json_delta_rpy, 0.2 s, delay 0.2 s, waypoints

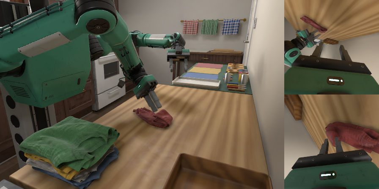R 508 104 56, 65 -29 -70, -64 29 -71, 22. L 527 343 168, 28 -76 -58, 94 35 0, 57. Base. Camera 773 -576 352, -41 85 -32, 90 43 -1

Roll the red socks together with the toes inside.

{"right": {"position": {"x": -1.6, "y": 0.0, "z": 10.2}, "rotation": {"roll": 1.7, "pitch": 3.6, "yaw": 0.0}, "grip": 0.22}, "left": {"position": {"x": 0.0, "y": -0.1, "z": 0.0}, "rotation": {"roll": -0.4, "pitch": 0.3, "yaw": 0.5}}, "base": {"forward": 0.2, "left": 0.6, "turn_left": 0.0}}
